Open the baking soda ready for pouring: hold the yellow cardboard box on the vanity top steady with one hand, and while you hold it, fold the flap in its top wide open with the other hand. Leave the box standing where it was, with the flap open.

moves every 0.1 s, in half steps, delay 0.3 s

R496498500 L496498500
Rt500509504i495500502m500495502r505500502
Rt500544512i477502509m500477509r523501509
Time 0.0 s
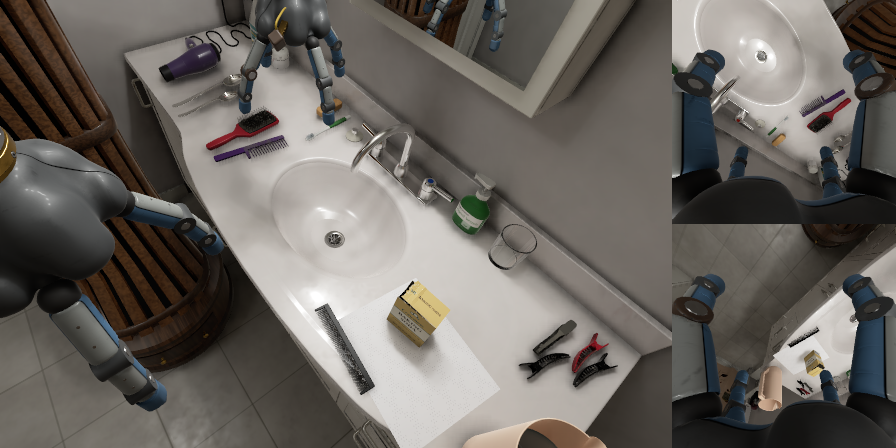C554 R449582284500600500580500560195t500390679i609500679m500609679r391500679e349525257 L488600403500600500420500440196t500610679i610500679m500390679r390500679e462571496

Rt500583508i450504512m499450512r550502512
Rt500609487i439505510m499439510r561503510
Rt500593472i444503503m499443503r557503503
Rt500554474i466502499m500466499r534502499
Rt500520487i488501499m500489499r511501499
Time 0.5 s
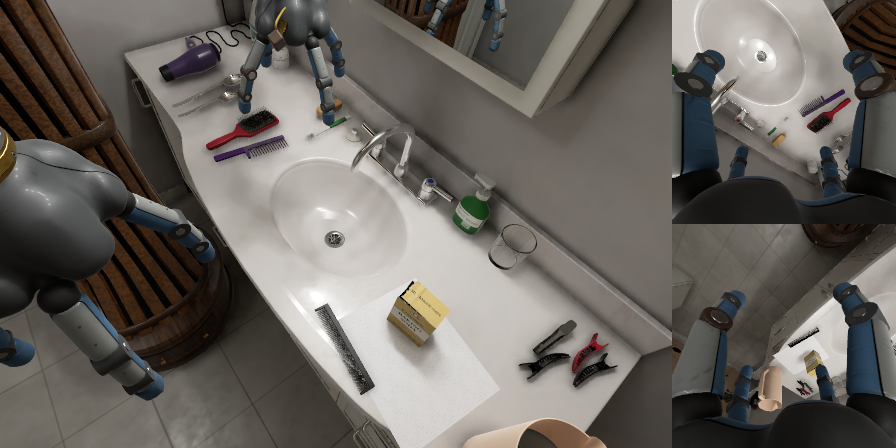C554 R449582284500600500580500560137t500432691i590502687m500590687r410501687e349525257 L488600403500600500420500440196t500610679i610500679m500390679r390500679e462571496

Rt500506495i497500499m500499499r502500499
Rt500495504i494498490m500492490r511499489
Rt500490507i490496469m501491468r509497468
Rt500484511i497495449m501494449r505497449
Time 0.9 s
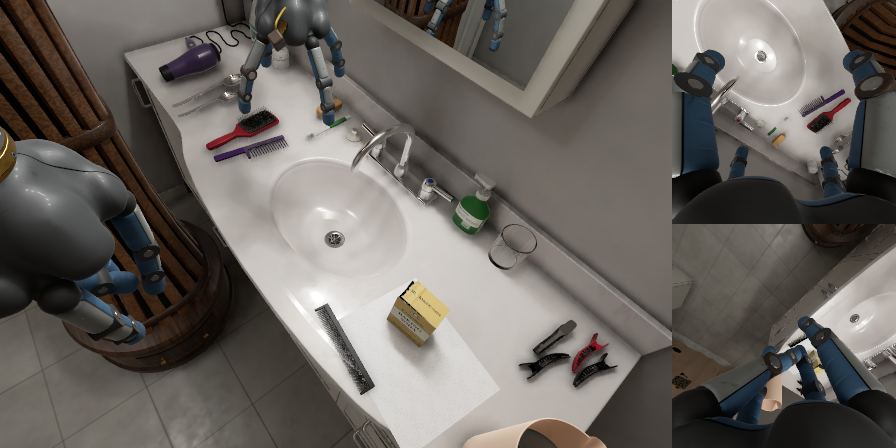C554 R449582284500600500580500560000t500523664i537505691m499537691r463504691e349525257 L488600403500600500420500440196t500610679i610500679m500390679r390500679e462571496

Rt500480512i505497456m501505453r491497454
Ri510498472m501498467r489499473
Ri507500493m500504487
Ri504500496m500503496r496500497
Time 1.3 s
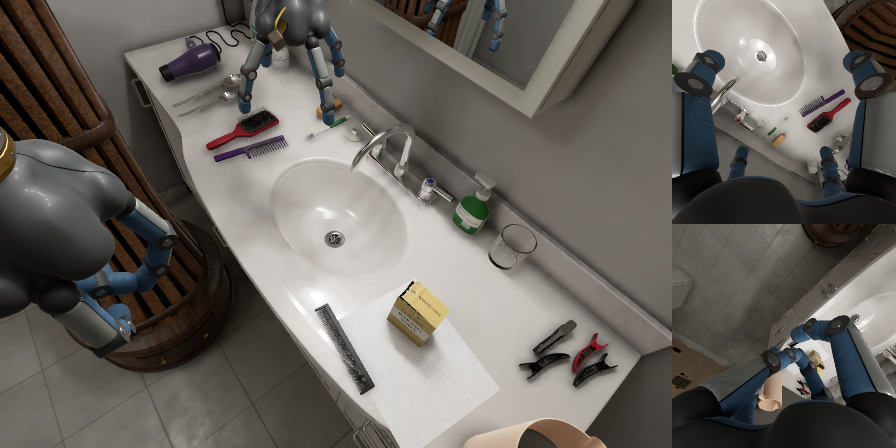C554 R449582284500600500580500560000t500524663i524502661m499536669r477501660e349525257 L488600403500600500420500440196t500610679i610500679m500390679r390500679e462571496

hold
Ri501500497m500501498
L498502496496498498500
L499506490492496499500e492504505
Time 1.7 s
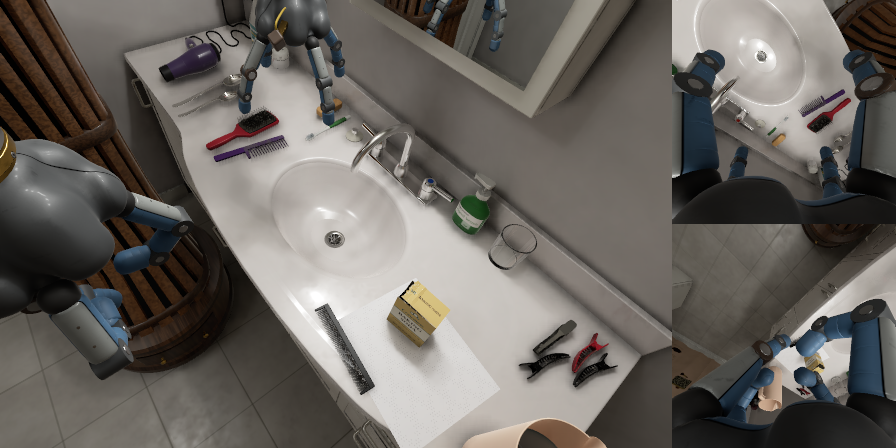C554 R449582284500600500580500560014t500500678i534500634m500534633r466500632e349525257 L488600403500600500420500440196t500610679i610500679m500390679r390500679e462571496

L498510486488492499500e487504509
L500514480484488498500e479510512
L501516476477486496500e469514515
L503516470474484497500e464516518
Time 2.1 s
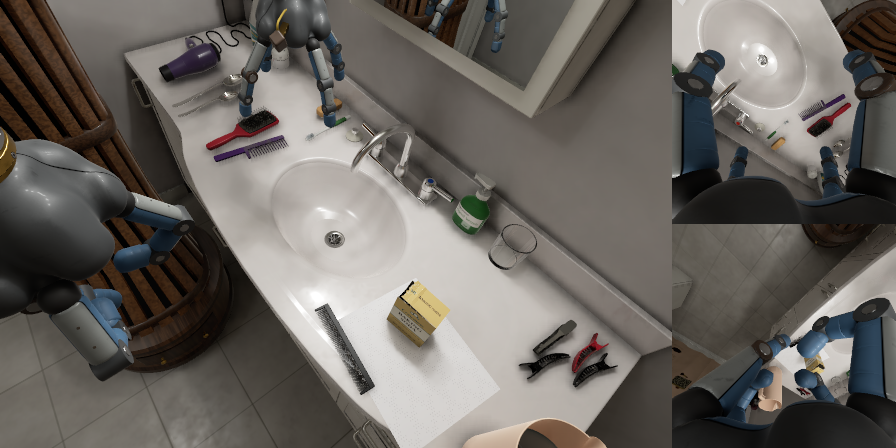C554 R449582284500600500580500560014t500500678i534500632m500534632r465500632e349525257 L489602402500600496421498439196t500610679i610500679m500390679r390500679e461571496

L506512465469482495500e458520519
L508510463465480494500e450520521
L512506462463480494500e446522520
L516498462463478494500e446524518
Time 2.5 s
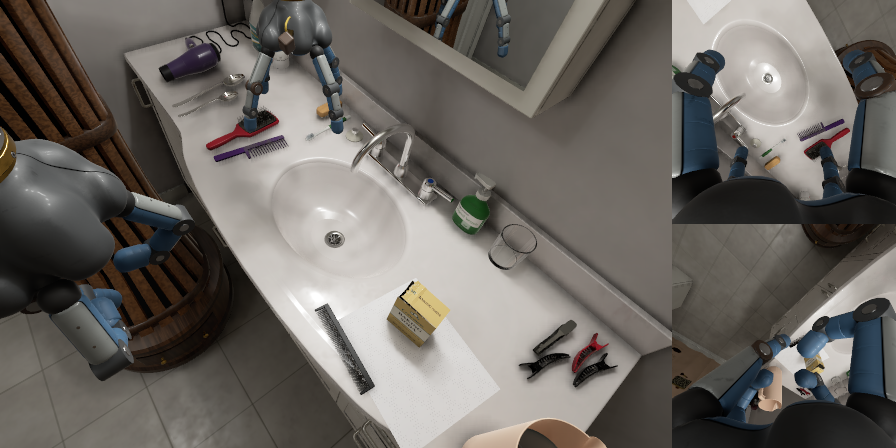C554 R449582284500600500580500560014t500500678i534500632m500534632r465500632e349525257 L490605395503598479429488431196t500610679i610500679m500390679r390500679e455574500

L518492464461478492500e441526516
L518486466459478492500e439526515
L521478470461478492500e441526510
L522474476463478490500e443522508
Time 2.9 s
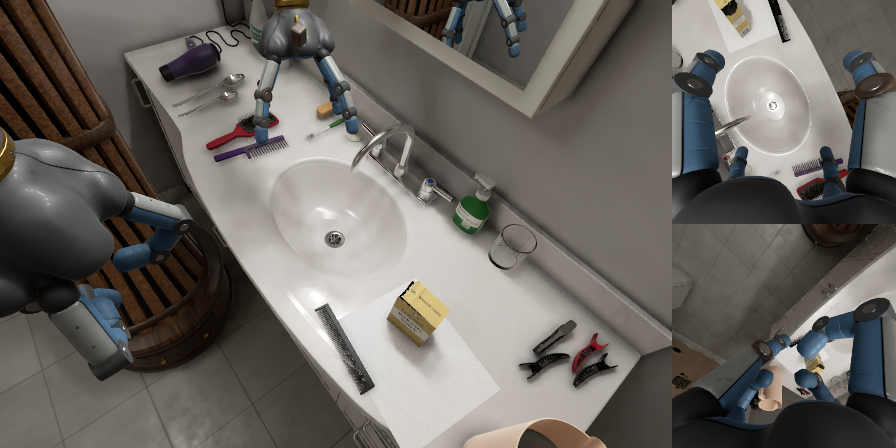C554 R449582284500600500580500560014t500500678i534500632m500534632r465500632e349525257 L494606385513588455440471426196t500610679i610500679m500390679r390500679e443578505

L520470480465482490500e445522508
L516468484467484492500e450520503
L515468488469484493500e458518501
L513472493475488493500e464516500
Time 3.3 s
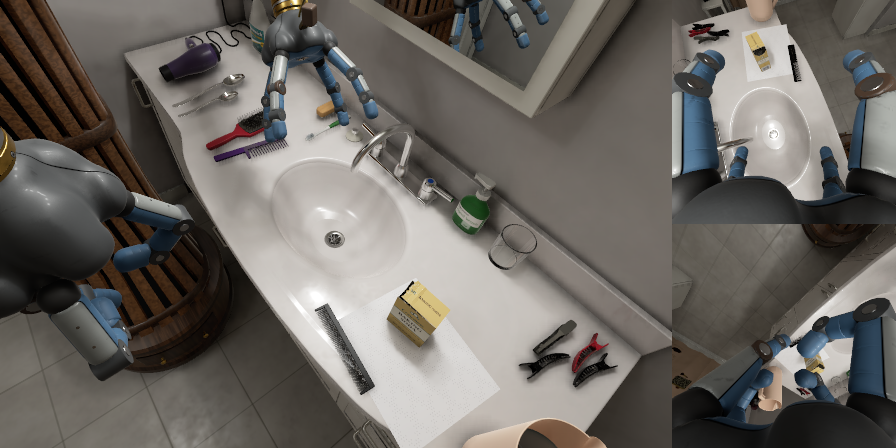C554 R449582284500600500580500560014t500500678i534500632m500534632r465500632e349525257 L500601378526571435450453428196t500610679i610500679m500390679r390500679e430583508

L510476497481490494500e474512499
L506480499485492496500e480510498
L502486500490496497500e488508497
Le498504498
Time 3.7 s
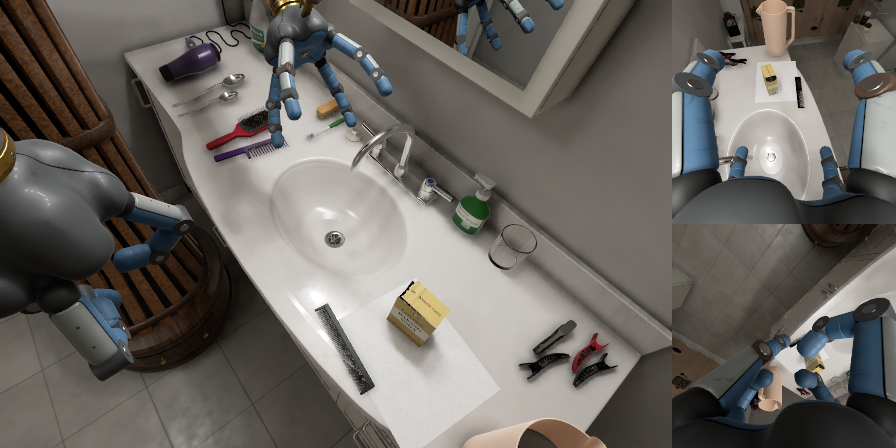C554 R449582284500600500580500560014t500500678i534500632m500534632r465500632e349525257 L504594375537555425454441434196t500610679i610500679m500390679r390500679e421587509

hold
hold
hold
hold
L496496500
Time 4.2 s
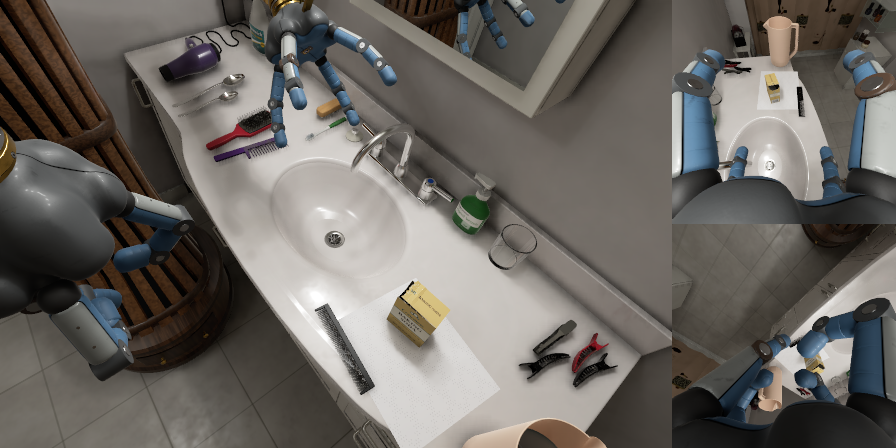C554 R449582284500600500580500560014t500500678i534500632m500534632r465500632e349525257 L505592375540550423455437436196t500610679i610500679m500390679r390500679e417588509

L494494501
hold
L494498501
hold
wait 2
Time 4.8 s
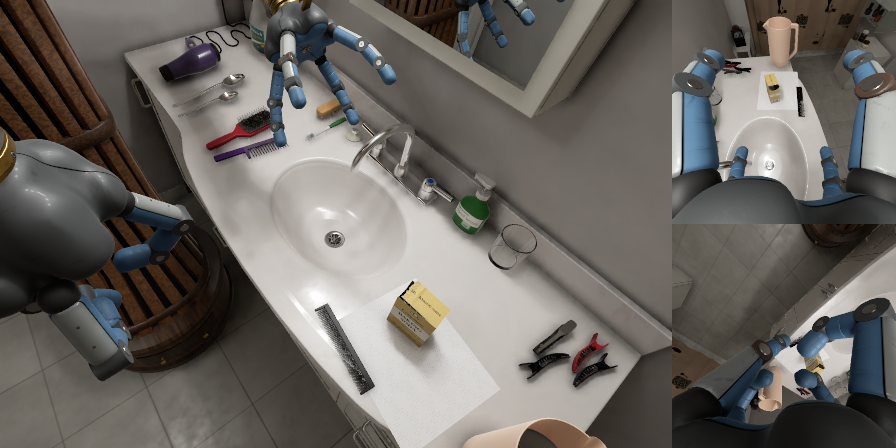C554 R449582284500600500580500560014t500500678i534500632m500534632r465500632e349525257 L505592375540550423455437436196t500610679i610500679m500390679r390500679e417588509

Le494522481
Le484544464
Le481550456
Le483548452
Le485546451
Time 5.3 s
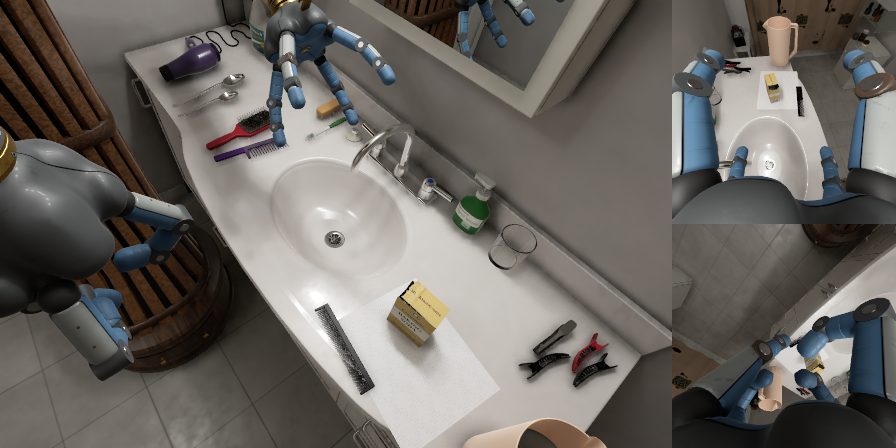C554 R449582284500600500580500560014t500500678i534500632m500534632r465500632e349525257 L505592375540550423455437436196t500610679i610500679m500390679r390500679e416590507

Le484546449
Le486544445
Le486542445
Le488540443
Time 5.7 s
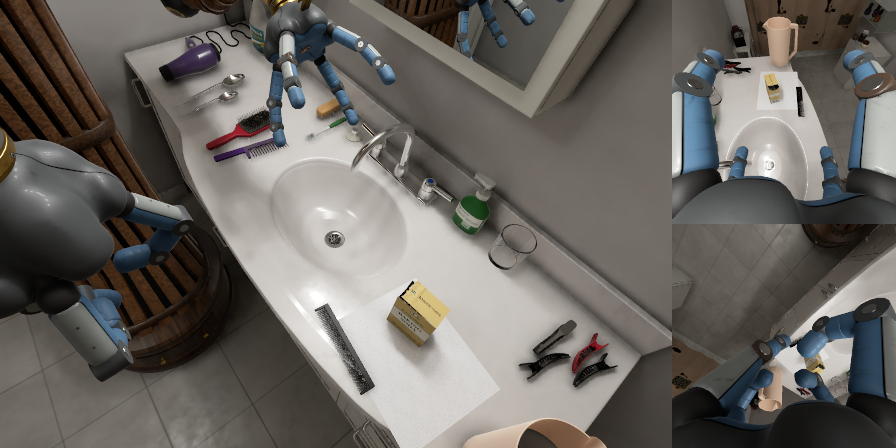C554 R449582284500600500580500560014t500500678i534500632m500534632r465500632e349525257 L505592375540550423455437436196t500610679i610500679m500390679r390500679e411600498

Le490538441
L498498500e490536441
Le491534439
Le493534436
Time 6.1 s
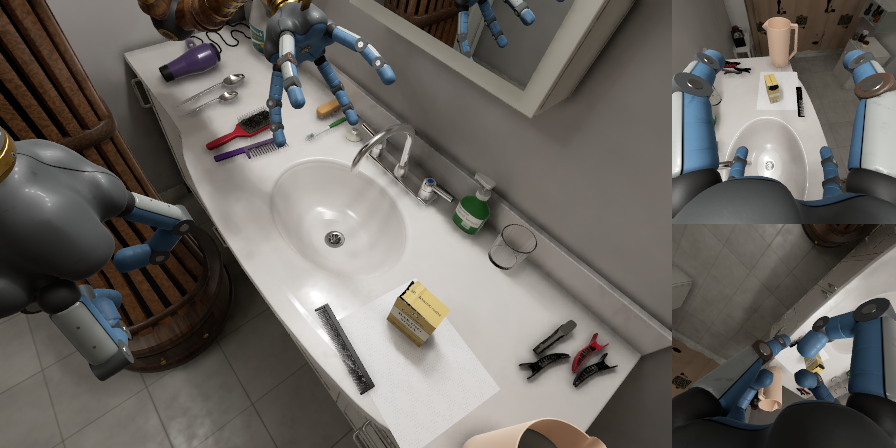C554 R449582284500600500580500560014t500500678i534500632m500534632r465500632e349525257 L505592375540550423455437436196t500610679i610500679m500390679r390500679e406609486

Le493530436
Le493528434
Le495524434
Le497524434
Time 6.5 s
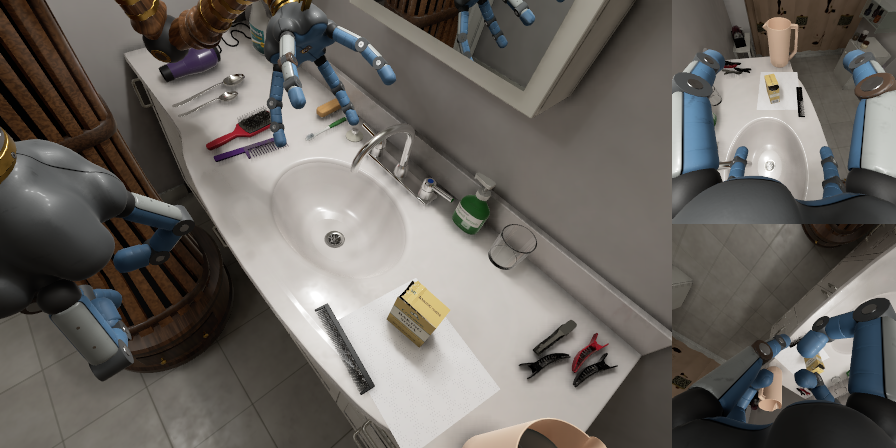C554 R449582284500600500580500560014t500500678i534500632m500534632r465500632e349525257 L505592375540550423455437436196t500610679i610500679m500390679r390500679e403617473

Le497520434
Le497518436
Le500514440
Le500514442
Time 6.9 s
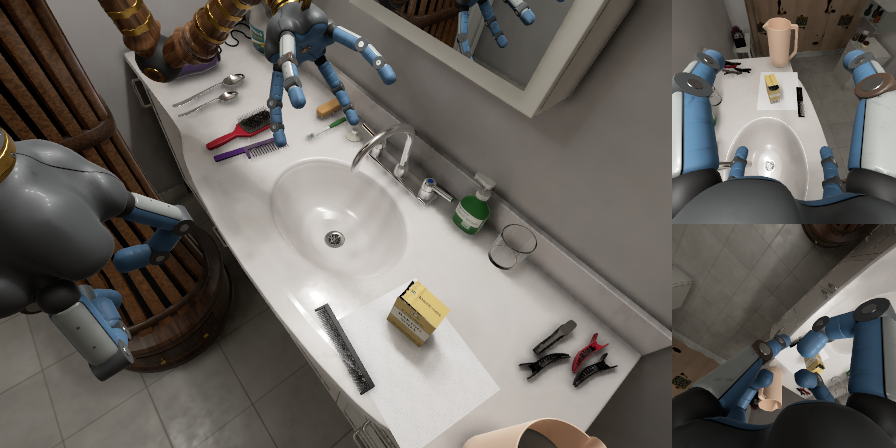C554 R449582284500600500580500560014t500500678i534500632m500534632r465500632e350525257 L505592375540550423455437437196t500610679i610500679m500390679r390500679e400623455

L494498501500500500500e500512446
Le501508450
Le503506453
Le504504461
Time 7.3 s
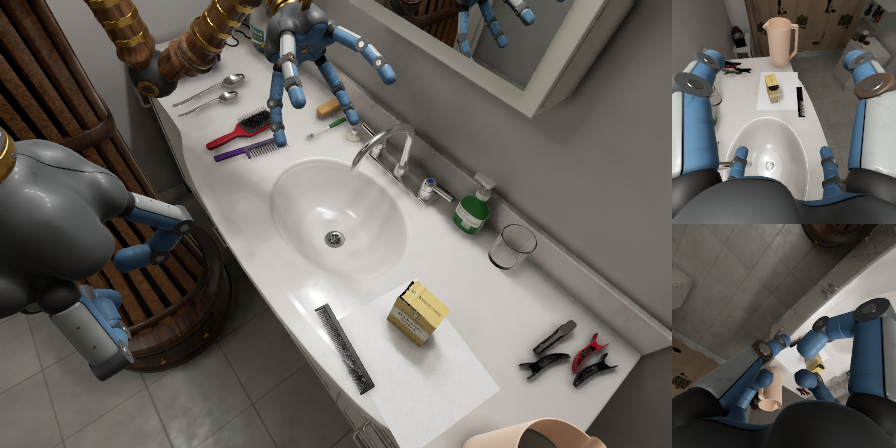C554 R449582284500600500580500560014t500500678i534500632m500534632r465500632e350525257 L505592375540550423455437437196t500610679i610500679m500390679r390500679e400625447

Le504504465
hold
Le505502475
hold
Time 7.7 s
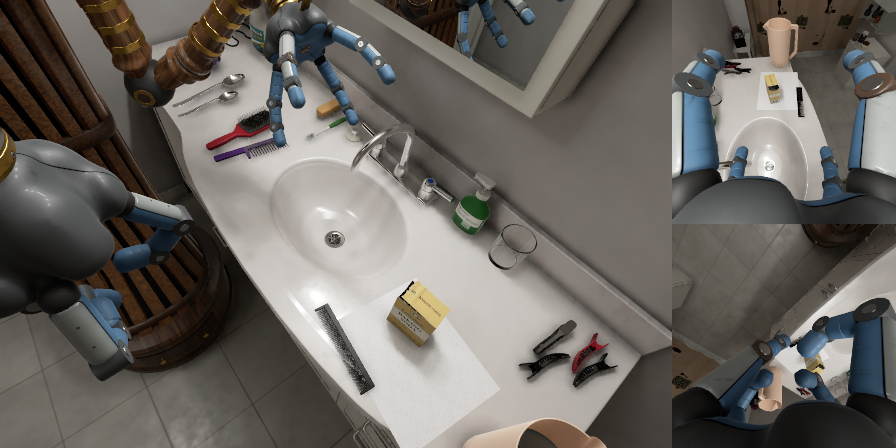C554 R449582284500600500580500560014t500500678i534500632m500534632r465500632e350525257 L504592375540550423455437436196t500610679i610500679m500390679r390500679e399626439

L498498500e504502477
Le504500477
hold
Le502502486
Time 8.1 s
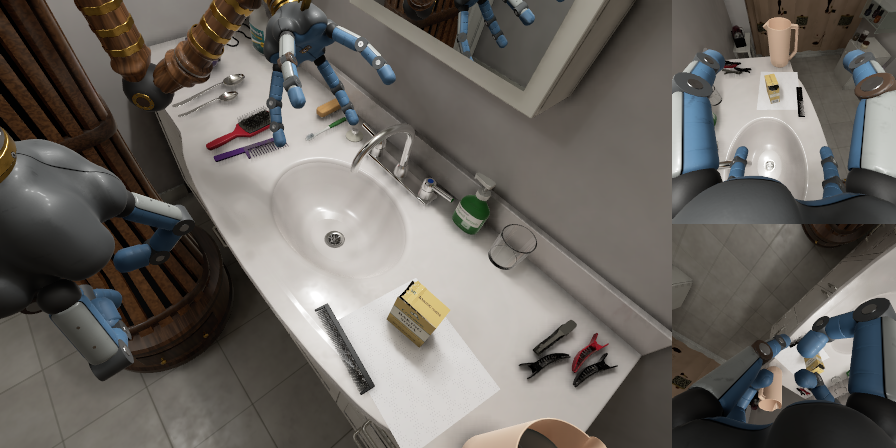C554 R449582284500600500580500560014t500500678i534500632m500534632r465500632e350525257 L504592375540550423455437436196t500610679i610500679m500390679r390500679e399626436

hold
hold
Le503500488
hold
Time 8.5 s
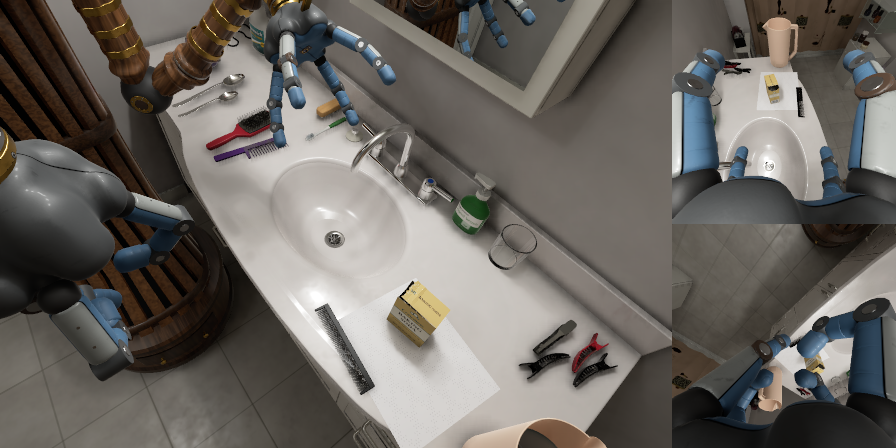C554 R449582284500600500580500560014t500500678i534500632m500534632r465500632e350525257 L505592375540549423455437436196t500610679i610500679m500390679r390500679e399627433

hold
hold
Le503502490
hold
